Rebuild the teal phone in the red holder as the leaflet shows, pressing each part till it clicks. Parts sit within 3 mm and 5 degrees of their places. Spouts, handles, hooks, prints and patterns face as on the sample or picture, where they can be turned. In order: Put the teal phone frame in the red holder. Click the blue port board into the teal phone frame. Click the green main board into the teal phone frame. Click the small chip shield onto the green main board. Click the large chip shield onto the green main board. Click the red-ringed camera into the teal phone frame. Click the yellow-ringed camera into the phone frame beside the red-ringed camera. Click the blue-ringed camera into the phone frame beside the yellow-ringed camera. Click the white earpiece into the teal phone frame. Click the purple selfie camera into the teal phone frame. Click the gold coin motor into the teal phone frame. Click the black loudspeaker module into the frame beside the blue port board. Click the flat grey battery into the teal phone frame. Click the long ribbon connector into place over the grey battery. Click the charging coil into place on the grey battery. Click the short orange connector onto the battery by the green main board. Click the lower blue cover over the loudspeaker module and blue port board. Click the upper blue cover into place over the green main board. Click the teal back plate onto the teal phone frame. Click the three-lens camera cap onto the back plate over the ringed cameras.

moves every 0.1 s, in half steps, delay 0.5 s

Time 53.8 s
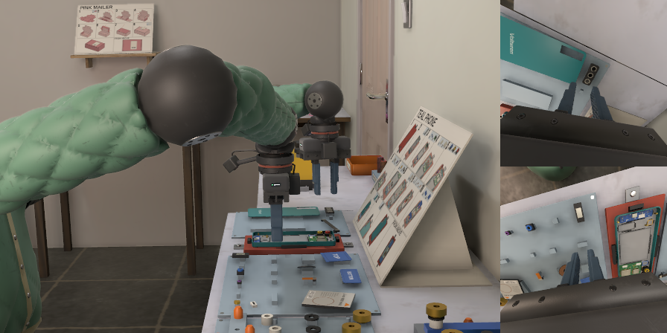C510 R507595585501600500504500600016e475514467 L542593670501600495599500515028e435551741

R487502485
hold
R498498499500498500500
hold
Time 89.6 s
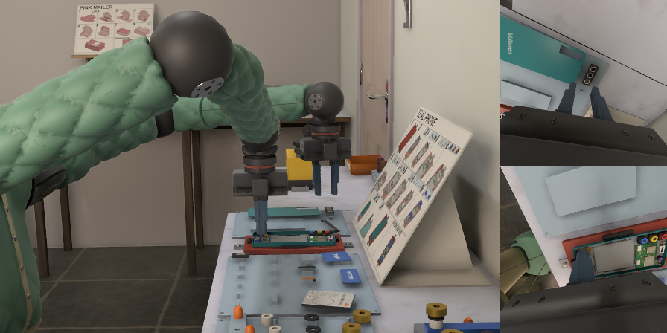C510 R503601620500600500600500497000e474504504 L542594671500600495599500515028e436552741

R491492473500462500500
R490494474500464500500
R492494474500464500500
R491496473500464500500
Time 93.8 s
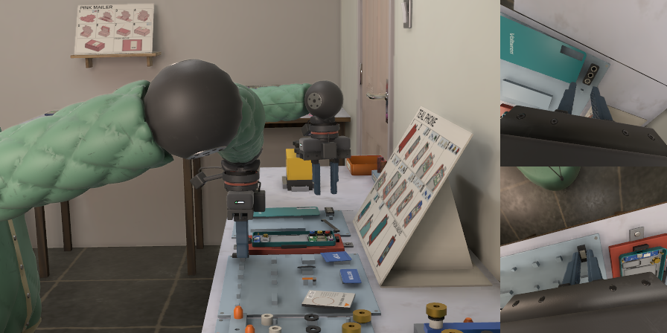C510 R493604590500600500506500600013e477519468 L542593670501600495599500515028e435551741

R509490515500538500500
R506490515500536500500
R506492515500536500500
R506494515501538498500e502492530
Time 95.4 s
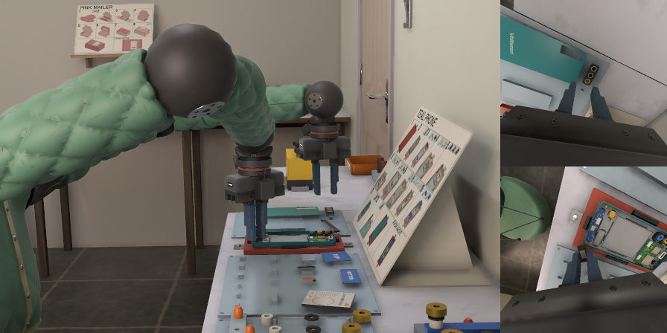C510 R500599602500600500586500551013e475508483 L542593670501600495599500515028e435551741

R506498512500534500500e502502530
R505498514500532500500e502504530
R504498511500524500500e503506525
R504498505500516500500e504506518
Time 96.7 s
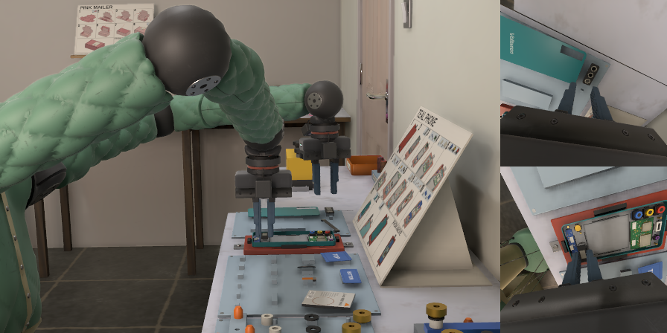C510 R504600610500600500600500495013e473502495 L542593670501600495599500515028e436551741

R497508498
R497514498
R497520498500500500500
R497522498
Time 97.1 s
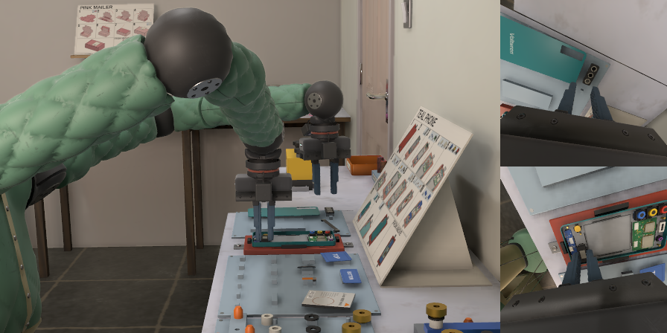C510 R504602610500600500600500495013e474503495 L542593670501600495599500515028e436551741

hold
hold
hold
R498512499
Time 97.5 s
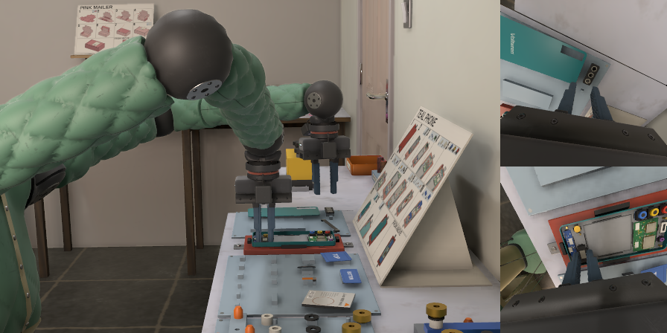C510 R504603610500600500600500495013e474504495 L541593670501600495599500515028e436551741

R498504499
R498500499
R498498499500500500510
R498498499501500498504
hold
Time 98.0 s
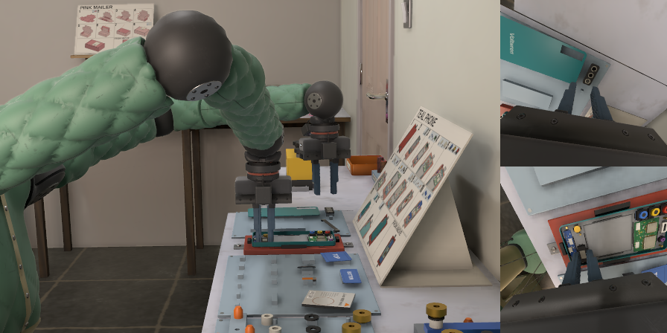C510 R504603610500600500600500495013e474504495 L542593670501600495599500515028e436551741

hold
R496498499500500500500
hold
hold
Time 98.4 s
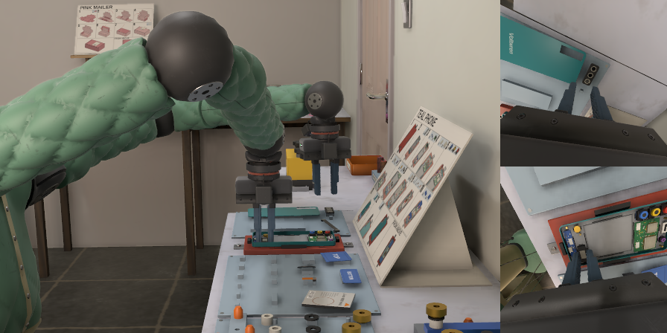C510 R504603610500600500600500495013e474504495 L542594670501600495599500515028e436552741

R498498499
hold
R498496499
R498488499
R499478492
R507472465500504500500
R516472434500506500540
R523478409500508500540e492494433
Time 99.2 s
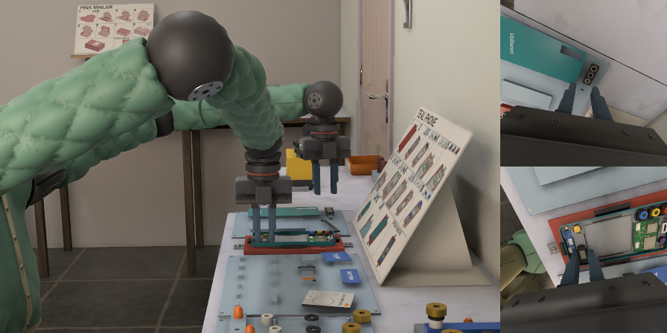C510 R504603610500600500600500495017e474504495 L542593670501600495599500515028e436551741

R527484394500508500540e489496423
R528490393500508500538e487502422
R528494393500510500500
R527494394500510500500
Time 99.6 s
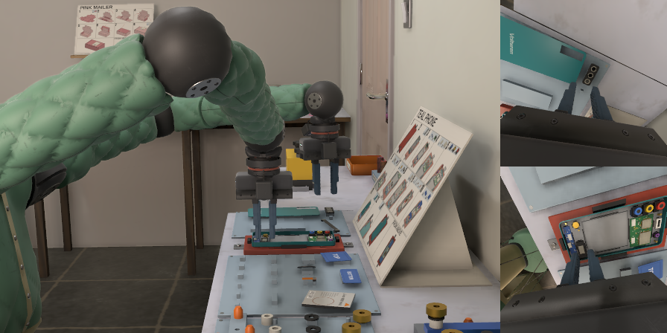C510 R505600607500600500600500494017e473502491 L542593671501600495599500515028e436551741

R526494391500510500500
R527498394500508500500e483512431
R529498391498508499500
R529498391498510499500
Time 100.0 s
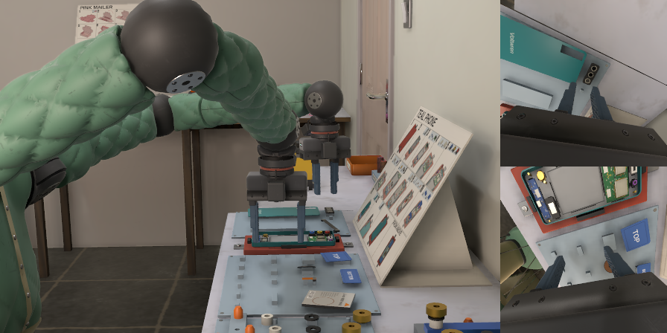C510 R510597585500600500599500488083e469499473 L542593670501600495599500515028e435551741

R527498394500510500500
R526500396499510502500e478518440
R524502404499508502500e481514452
R518502428498506499500
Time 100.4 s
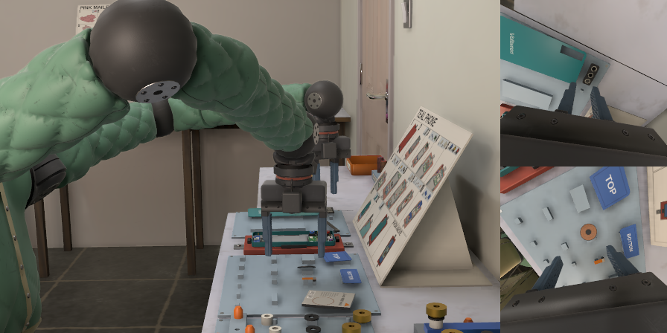C510 R517596562500600501598500481082e463500454 L542593670501600495599500515028e435551741

R510504455
R504502478500502500500
R499498494
hold
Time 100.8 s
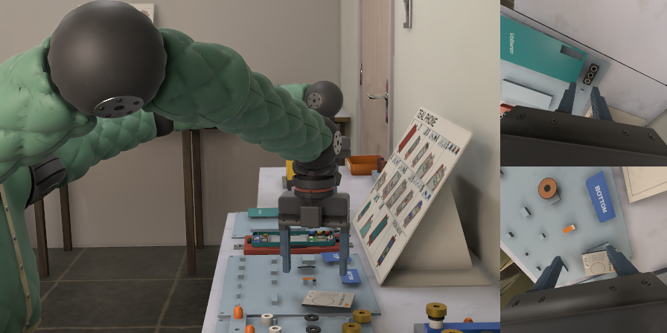C510 R523597539500600500597500474082e457502437 L542593670501600495599500515028e435552741

hold
R499514504
R501530511
R501526508
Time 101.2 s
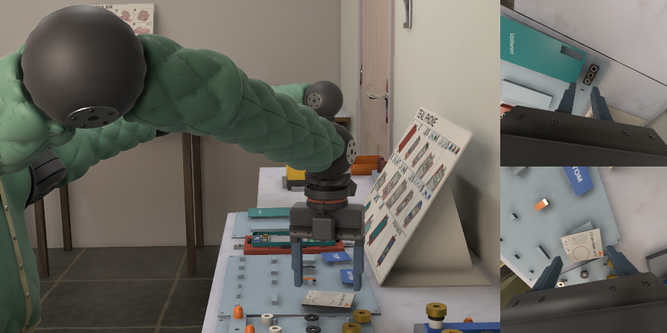C510 R526598527500600500596500471082e453504431 L542593670501600495599500515028e435552741

R499512502
hold
R497498498
R498498499500500500490
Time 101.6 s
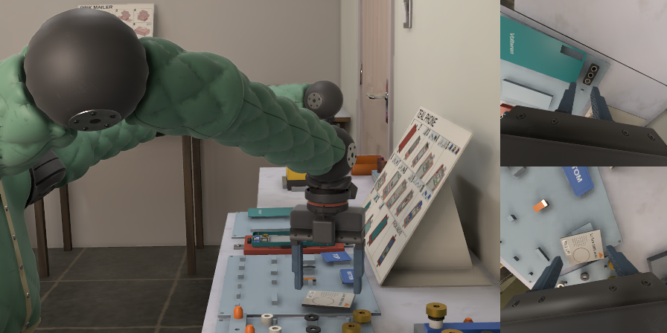C510 R526600528500600500596500471082e454504431 L541593670501600495599500515028e435551741

hold
hold
hold
hold
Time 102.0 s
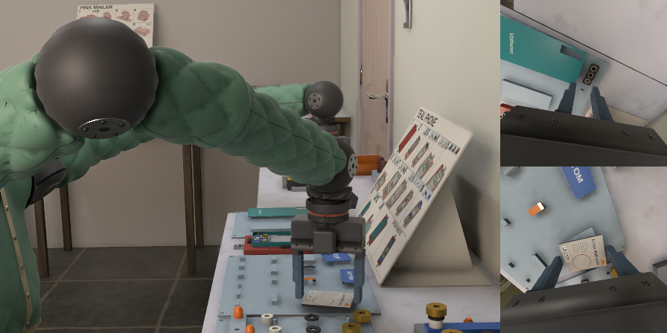C510 R526604529500600500596500471082e456506432 L542593670501600495599500515028e435551741

hold
R498492499 L497494485
R498484503 L496492469
R493478528501496498500 L498492458
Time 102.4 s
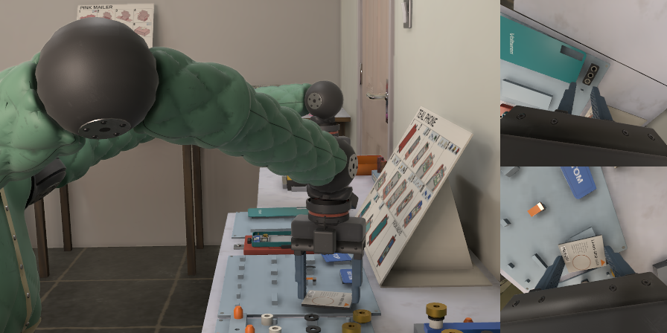C510 R526604529500600500596500471075e456506432 L542593670501600495599500515028e435551741

R490478558500494500500e525492550 L496496454
R487480581498494499500e534490570 L497500462
R486484593498492499500e538498575 L497502478
R483490596500492500500e539504576 L496500489
R483492596502492501500e538508578
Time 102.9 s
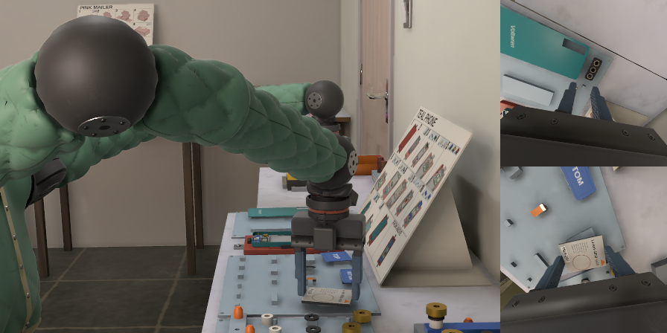C510 R526602530500600500596500471075e456506432 L541593666501600495599500515028e437550740

R485494597501492498500e537508582
R485496597501492498500e536512584
R483496596500492500500e533514584
R485496597500492500500e532516589
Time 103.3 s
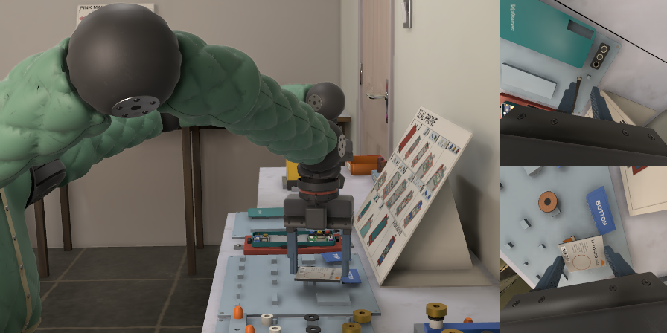C510 R524599549500600499597500477075e461503444 L541594660501600495599500515028e440548738

R486496596501492498500e529516586
R485496597503492500500e527518589
R485498595502492501500 L497496498
R486500593500492500500
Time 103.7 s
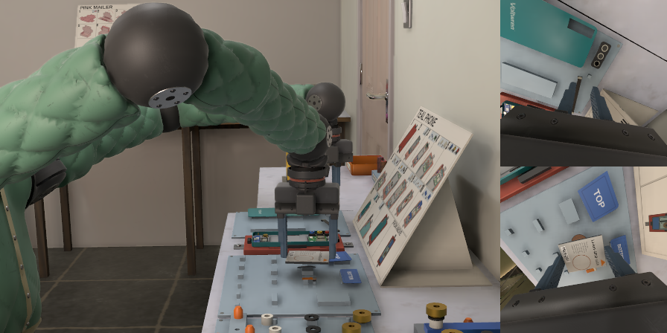C510 R522598571500600500599500483075e467502460 L541594659501600495599500515028e440548738

R486502590501492498500
R489504580501494498500
R489502560501496498500
R492502537500496500500
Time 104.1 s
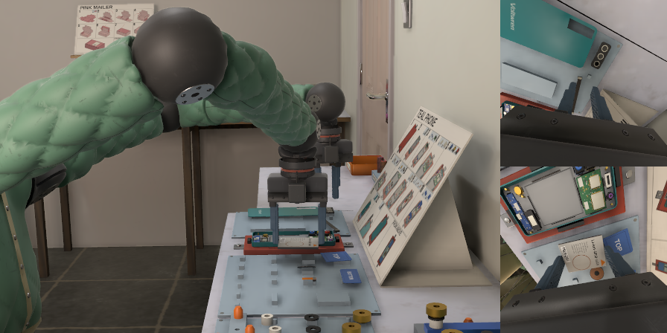C510 R519598592500600500599500489075e472503478 L541594659501600495599500515028e440548738

R496500515
hold
hold
hold
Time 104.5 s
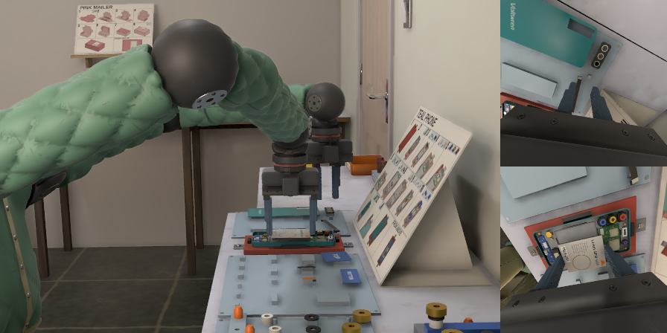C510 R517600611500600500600500494075e475506495 L541594659501600495599500515028e441548738

R497502498
R497506498
R497508498
R498506499
hold
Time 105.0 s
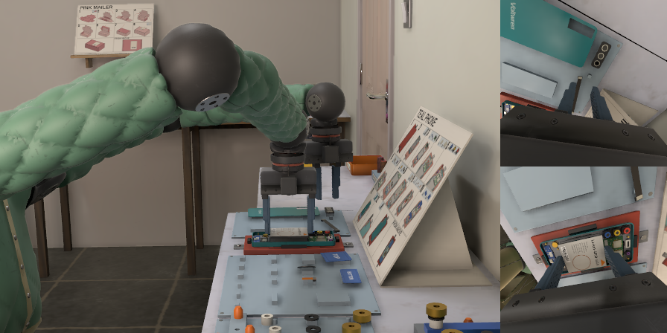C510 R516600615500600500600500495075e476508500 L541593659501600495599500515028e441548738

R498498499501502498503
Re503506512
R497498498500500500500
hold
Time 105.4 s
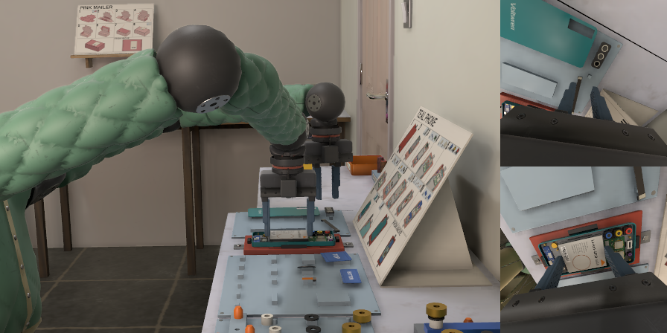C510 R516602614500600500600500495075e477509500 L541594659501600495599500515028e441548738

hold
hold
R498496499
hold
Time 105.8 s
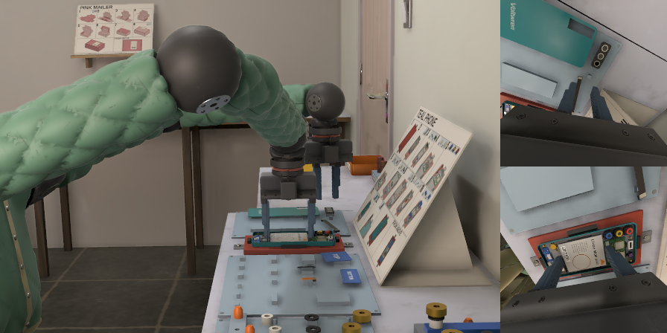C510 R516602614500600500600500494078e476508500 L541593659501600495599500515028e441548738

hold
R497494500
R497492500500500500471
hold
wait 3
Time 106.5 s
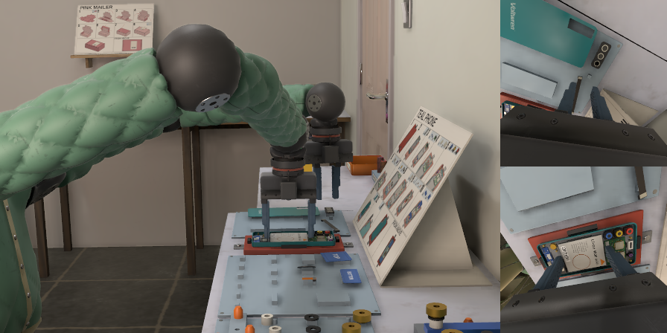C510 R516602614500600500600500495078e476508500 L541594659501600495599500515028e441548738

hold
R497502498
R497508498
R498514499
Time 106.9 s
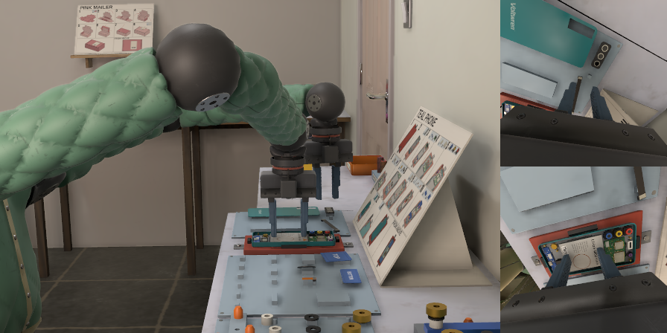C510 R516602615500600500600500495049e476508500 L541593659501600495599500515028e441548738

R498520499
R498520499
R498520499
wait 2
R498504499
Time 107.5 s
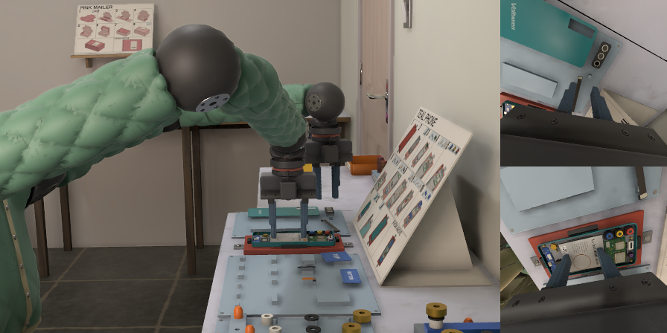C510 R516603615500600500600500495049e477508500 L541593659501600495599500515028e441548738

R498486493500500500491 L498498496
R499470469496500499500 L498500483
R501456440490498500500 L495504468
R501460414484498501500e488474470 L493508454
